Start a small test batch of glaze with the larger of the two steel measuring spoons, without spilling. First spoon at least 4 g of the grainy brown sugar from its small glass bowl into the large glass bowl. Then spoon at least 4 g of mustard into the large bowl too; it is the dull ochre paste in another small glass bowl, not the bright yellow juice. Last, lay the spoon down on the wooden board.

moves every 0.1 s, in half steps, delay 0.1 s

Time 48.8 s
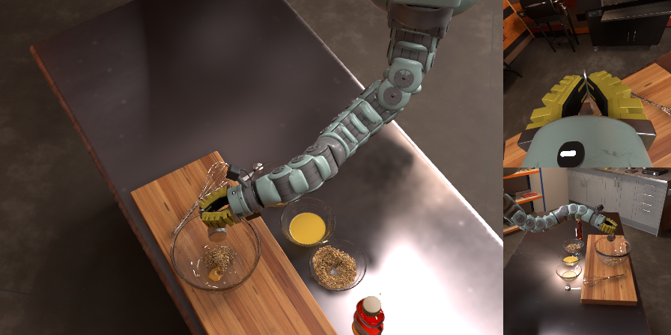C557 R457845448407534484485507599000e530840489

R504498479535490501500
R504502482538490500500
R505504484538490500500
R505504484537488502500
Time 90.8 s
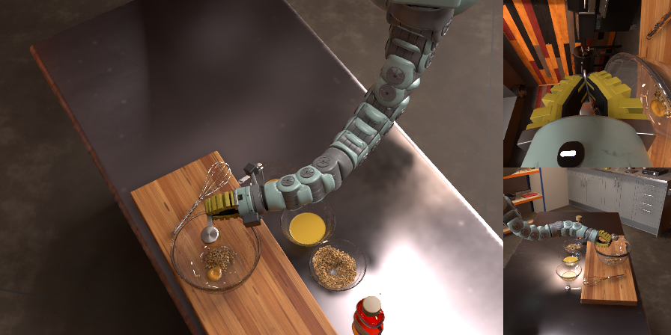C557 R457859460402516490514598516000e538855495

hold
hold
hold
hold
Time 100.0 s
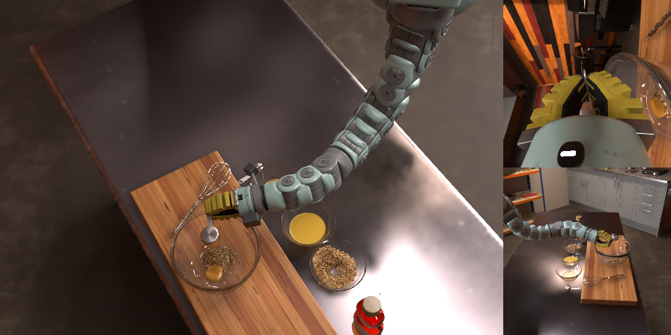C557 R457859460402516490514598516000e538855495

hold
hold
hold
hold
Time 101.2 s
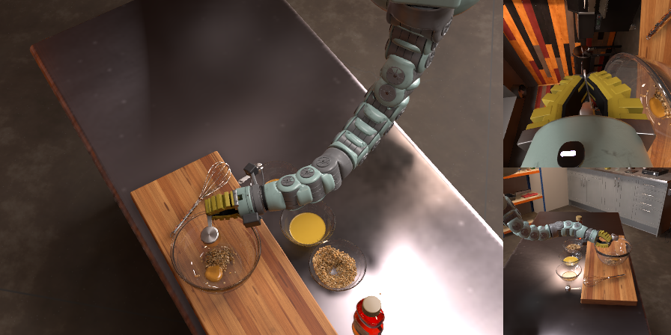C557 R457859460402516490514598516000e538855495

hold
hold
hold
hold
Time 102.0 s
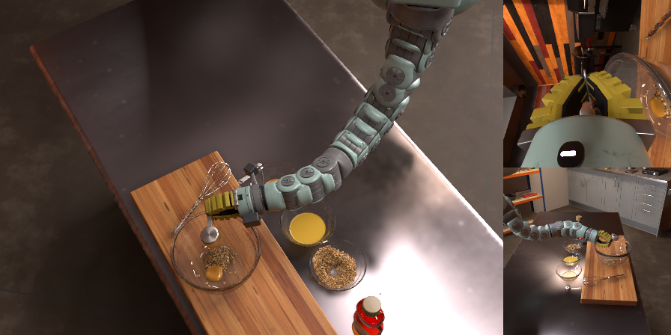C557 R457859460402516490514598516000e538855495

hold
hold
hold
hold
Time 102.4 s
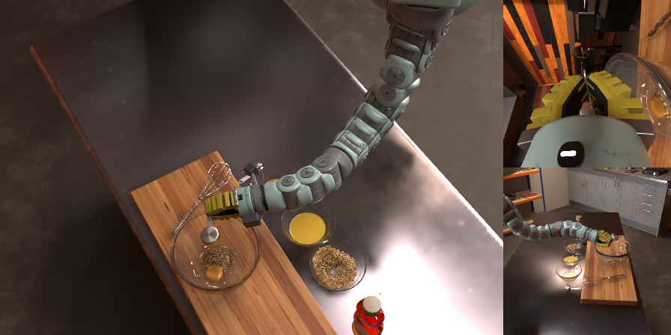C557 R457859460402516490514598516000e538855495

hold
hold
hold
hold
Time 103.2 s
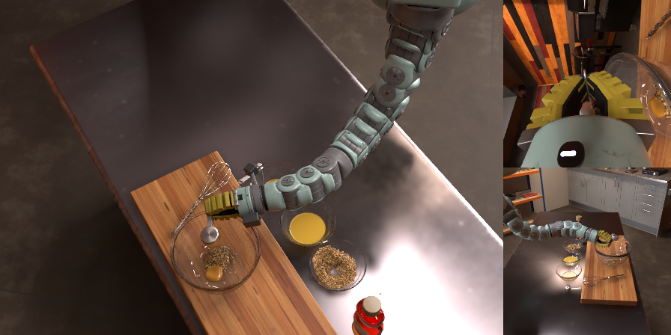C557 R457859460402516490514598516000e538855495

hold
hold
hold
hold
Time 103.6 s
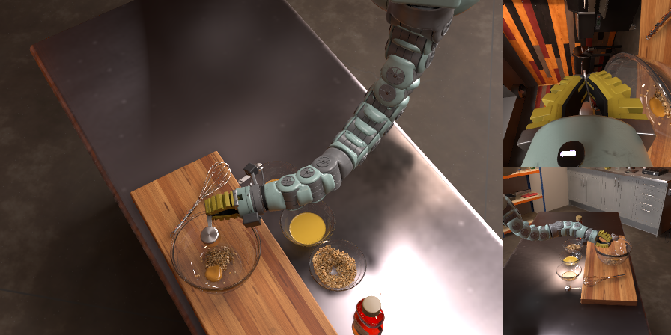C557 R457859460402516490514598516000e538855495

hold
hold
hold
hold
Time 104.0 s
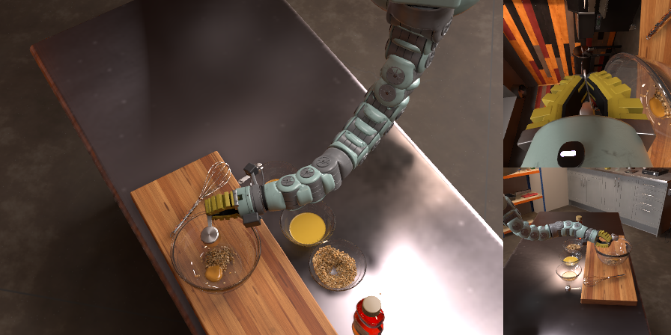C557 R457859460402516490514598516000e538855495

hold
hold
hold
hold
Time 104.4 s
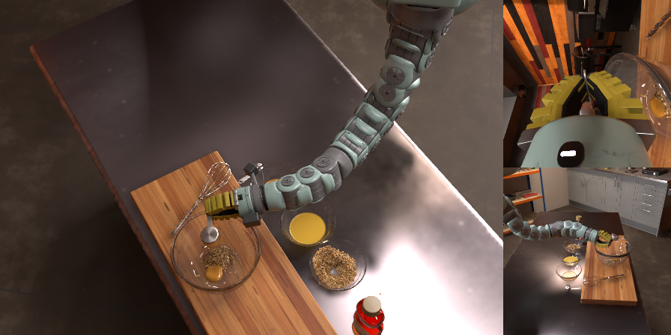C557 R457859460402516490514598516000e538855495

hold
hold
hold
hold
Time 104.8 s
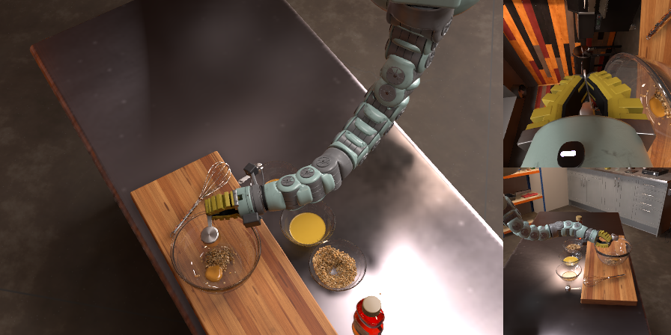C557 R457859460402516490514598516000e538855495

hold
hold
hold
hold
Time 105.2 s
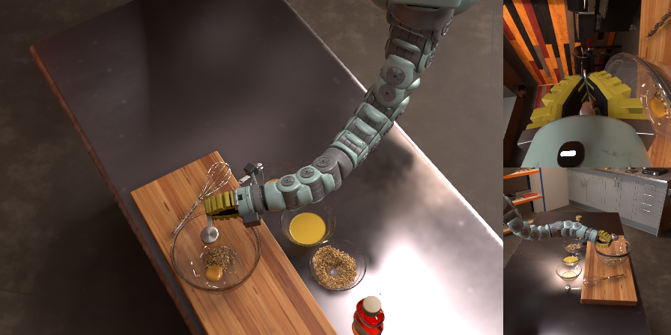C557 R457859460402516490514598516000e538855495

hold
hold
hold
hold
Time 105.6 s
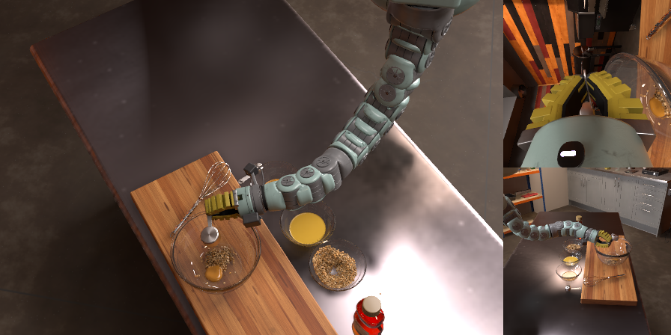C557 R457859460402516490514598516000e538855495

hold
hold
hold
hold
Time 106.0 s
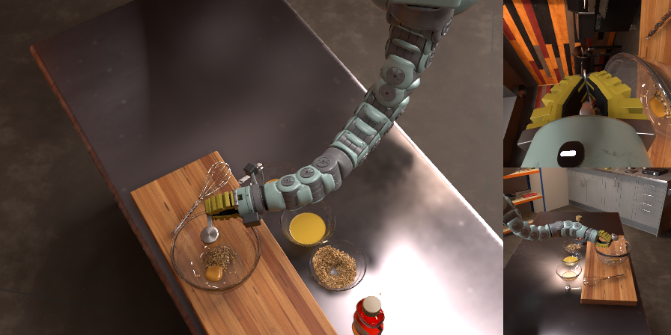C557 R457859460402516490514598516000e538855495

hold
hold
hold
hold
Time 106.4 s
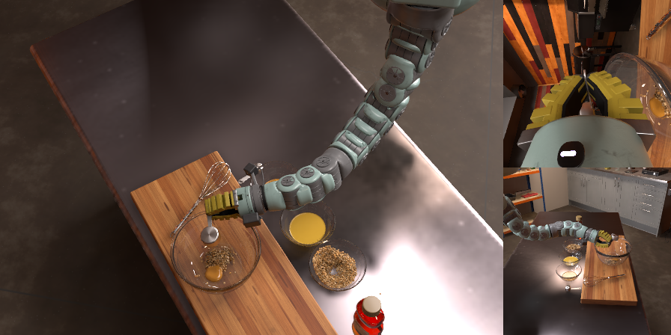C557 R457859460402516490514598516000e538855495

hold
hold
hold
hold
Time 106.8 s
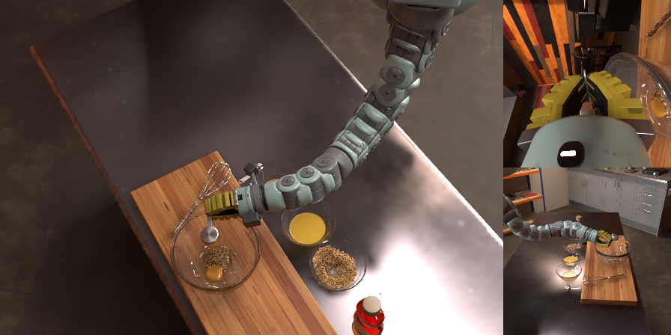C557 R457859460402516490514598516000e538855495

hold
hold
hold
hold
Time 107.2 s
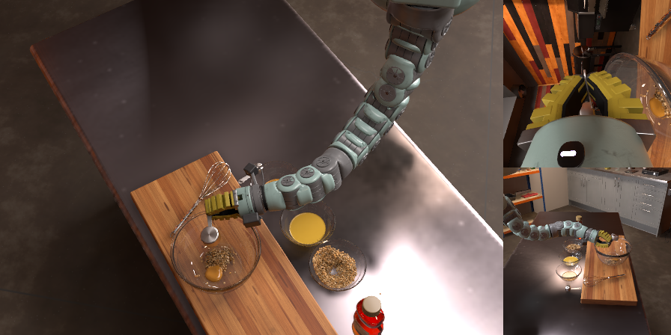C557 R457859460402516490514598516000e538855495

hold
hold
hold
R500502500499502497500
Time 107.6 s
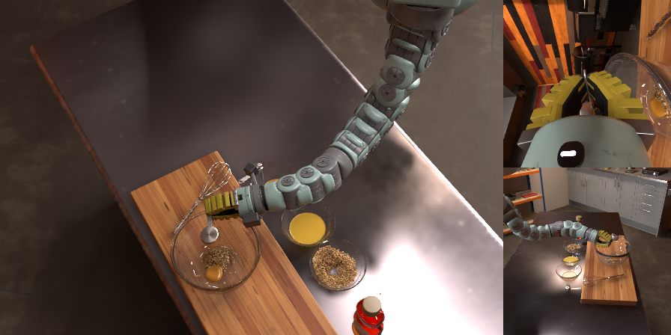C557 R457859460402516490514598516000e538855495

R502502501495504492500
R503502502491508488500
R504502505487512483500
R506504506484516476500
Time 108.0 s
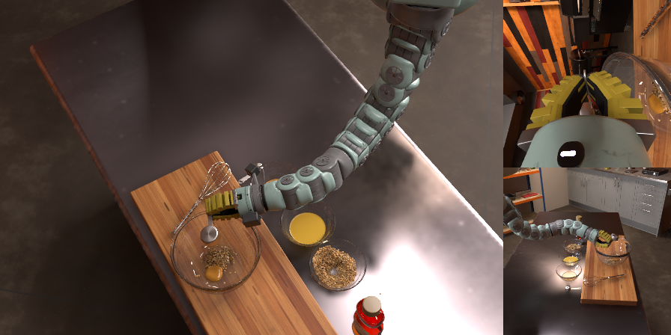C557 R458860460403522493521597511000e538854493

R507504507482518472500
R508502503480518471500
R508502503480518471500
R508502503481520470500
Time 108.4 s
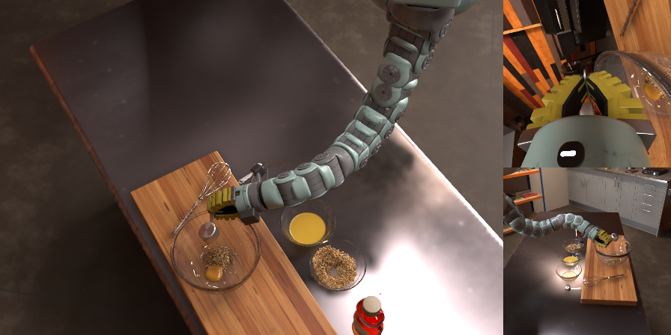C557 R459861461408540501540591494000e538850489

R509502505481520470500
R508502510480518471500
R506504520482518472500
R503506530482518472500
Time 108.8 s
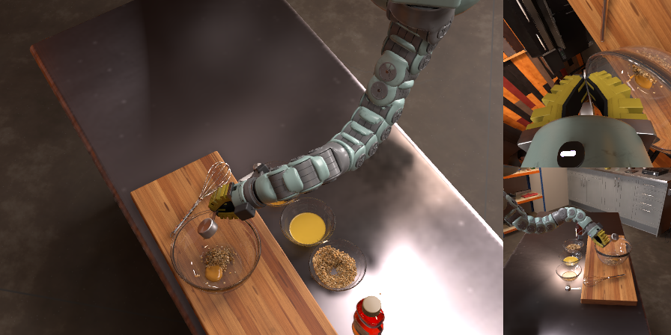C557 R461861464421561505558577473000e534843485

R502508542481518470500
R501510548481518470500
R501510548480518471500
R501508548480520471500
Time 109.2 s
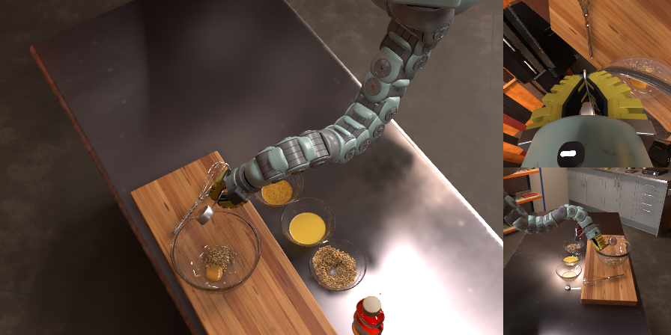C557 R462863472435576505567561457000e530840488

R499506547481518470500
R499506547481518470500
R499506547481518470500
R501512540480518471500
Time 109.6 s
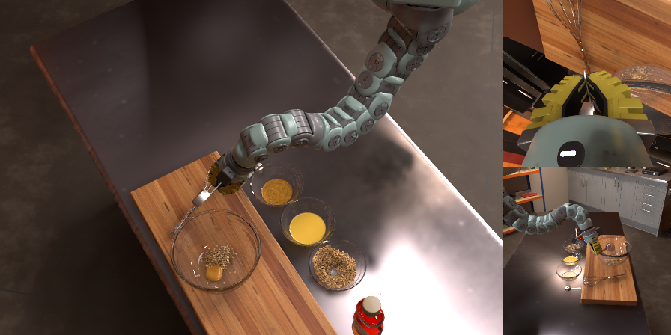C557 R462864482453588501571538441000e522836494

R503520533480518471500
R506544518482518472500
R506564501482518472500
R510580487483516475500
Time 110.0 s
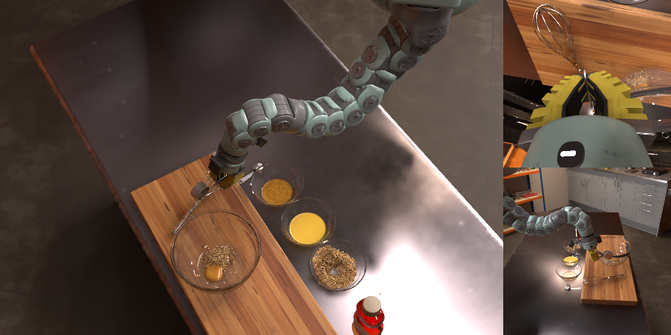C557 R462871487472596493568515428000e515834501

R510580480486512482500
R509572477492506490500
R505560480
R504544486497502501500
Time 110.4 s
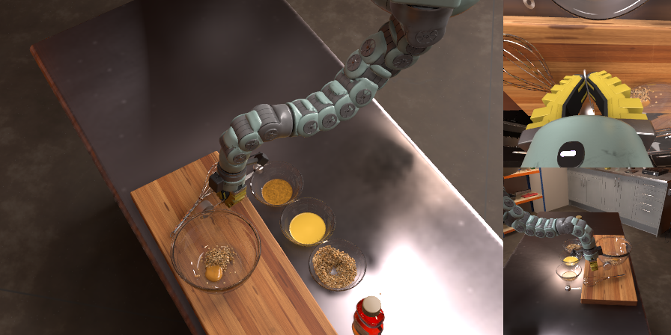C557 R464889483484598487563500422000e511837505

R501530494
R498518499
R498510499
R500506500
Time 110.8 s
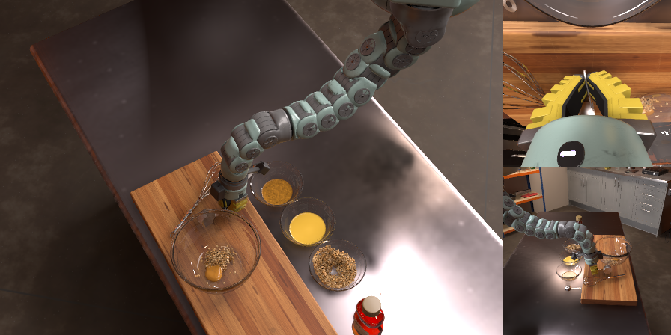C557 R464893482483598487563500422000e511838505

hold
hold
hold
hold
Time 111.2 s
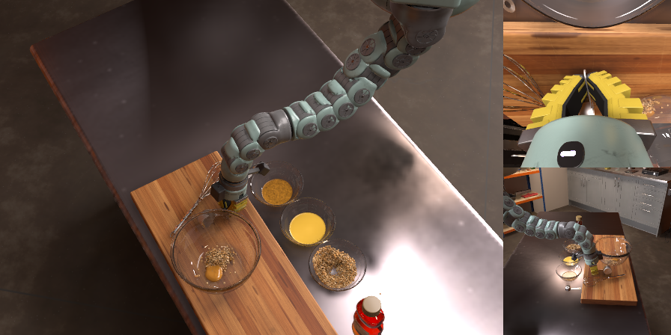C557 R464894482483598487563500422000e511839505

hold
R500502500
R500506500
R500508500
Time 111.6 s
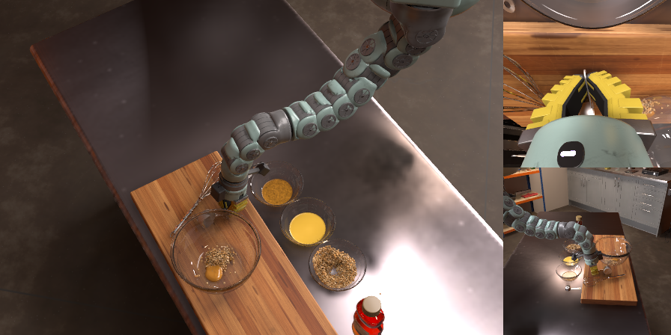C557 R464894482483598487563500422000e511839505

R500510500
R500500500
hold
hold
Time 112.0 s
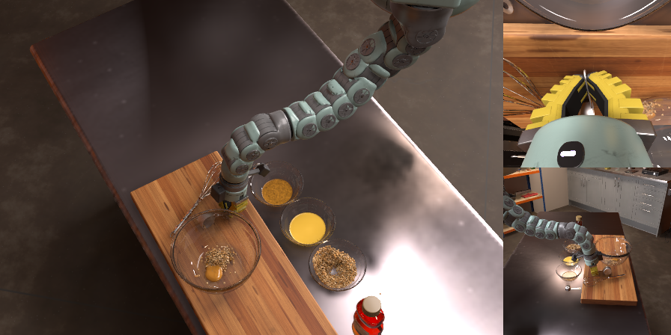C557 R464895482483598487563500422000e511839505

hold
hold
hold
hold
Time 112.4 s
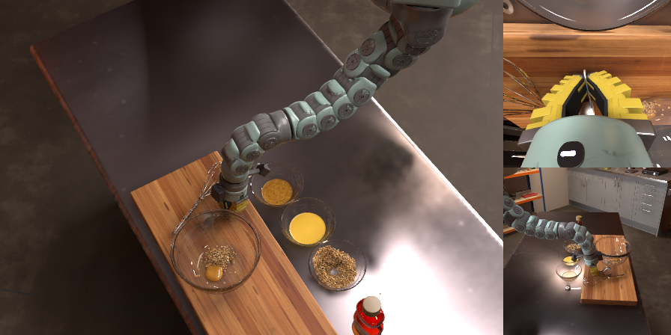C557 R464895482483598487563500422000e511839505

hold
R500500500500500500512
hold
hold
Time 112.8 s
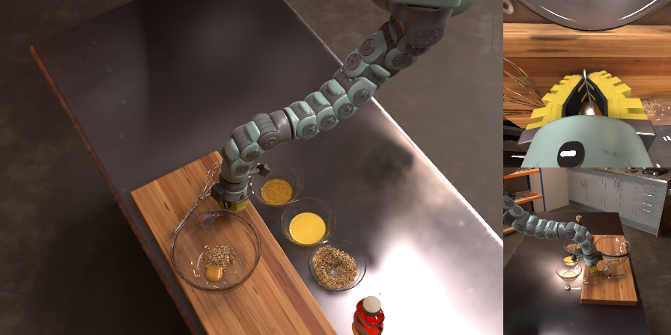C557 R464895482483598487563500422000e511839505

hold
hold
hold
hold
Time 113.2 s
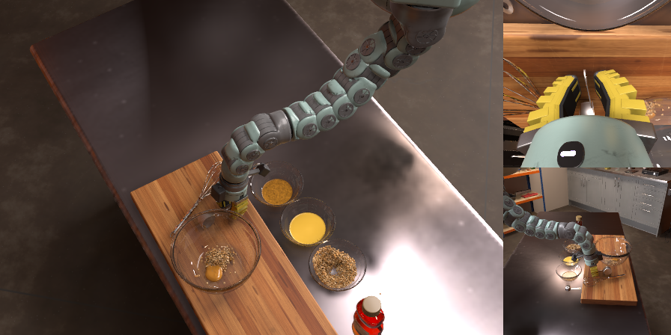C557 R464895482483598487563500422020e511839505

hold
hold
hold
R500494500
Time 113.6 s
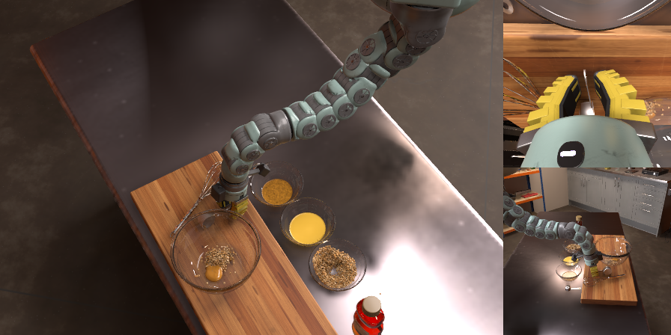C557 R464895482483598487563500422020e511839505

R500488500
R500476500
R500464500
R498442499
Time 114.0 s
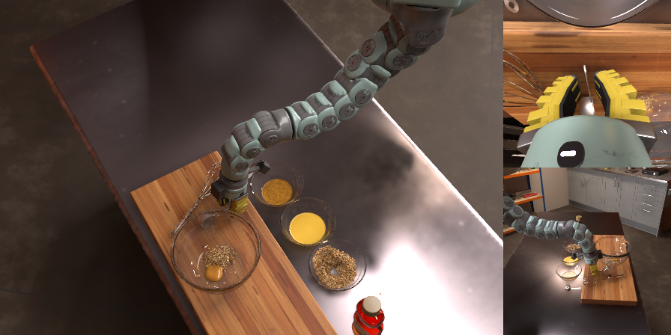C557 R464891482483598487563500422020e512839505

R498426499
R497422498
R497428498
R497446501
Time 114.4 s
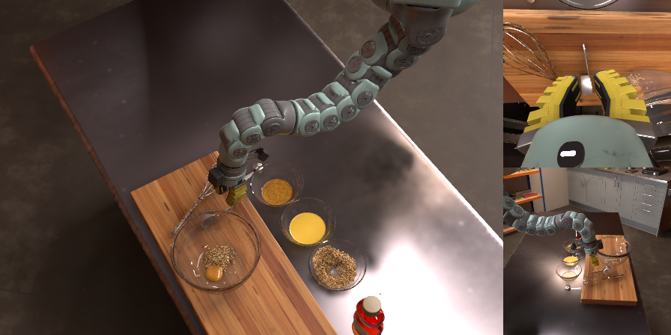C557 R464876482483598486563500422020e512834503

R500468500
R500486500
hold
hold
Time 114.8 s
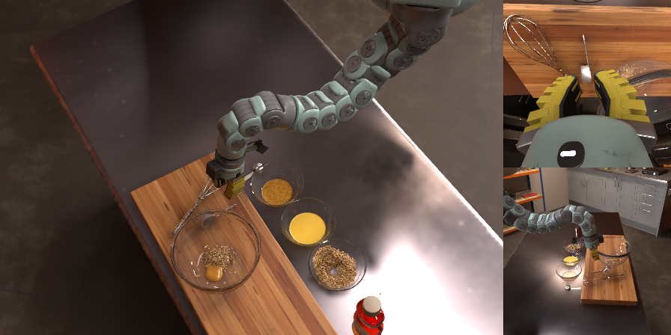C557 R464870482483598487563500422020e511829502

hold
hold
hold
hold
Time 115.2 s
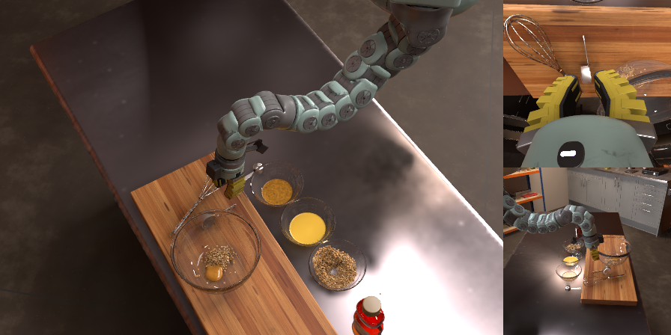C557 R464870482483598487563500422020e510829502

hold
hold
hold
hold
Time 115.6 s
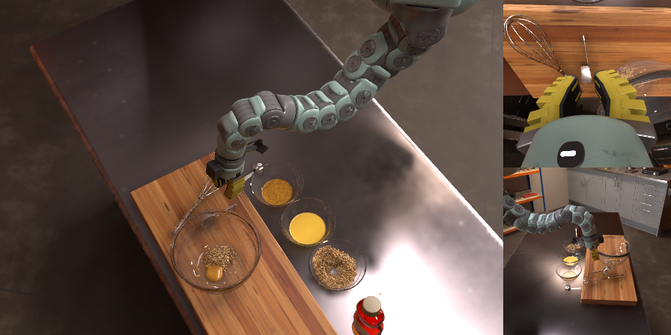C557 R464870482483598487563500422020e510829502

hold
hold
hold
hold
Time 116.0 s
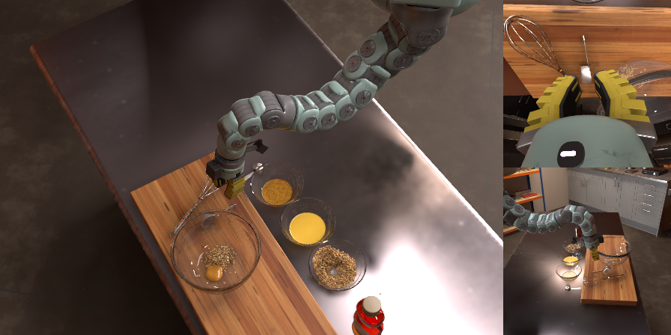C557 R464870482483598487563500422020e510829502

hold
hold
hold
hold
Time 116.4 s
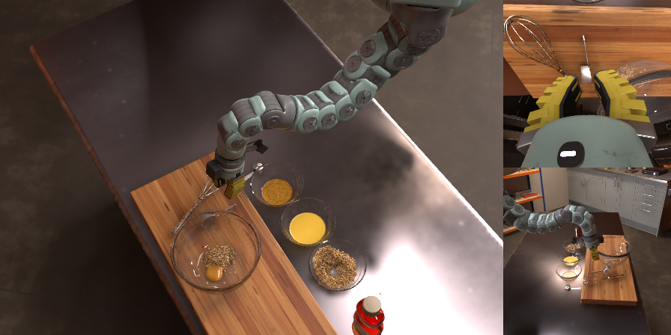C557 R464870482483598487563500422020e510829502

hold
hold
hold
hold
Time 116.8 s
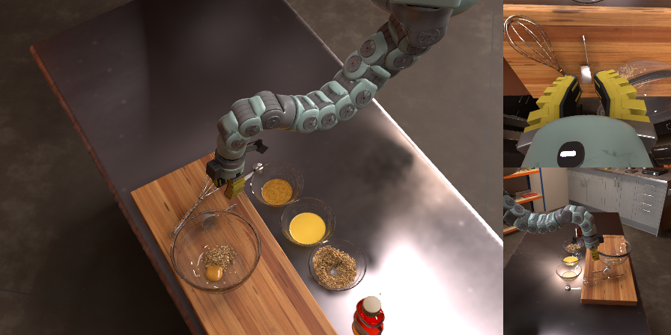C557 R464870482483598487563500422020e510829502

hold
hold
hold
hold
